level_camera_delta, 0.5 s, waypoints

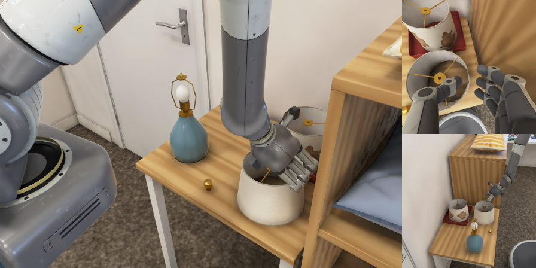R 184 603 646, 47 84 26, 56 -5 -83, 30, tips 0 -28 176, 30 25 178, 0 26 178, -30 25 178. Camera 786, -4 59 80, 100 7 0

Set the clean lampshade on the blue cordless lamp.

R503544498499499500489t500508498i500495499m500495499r500495499
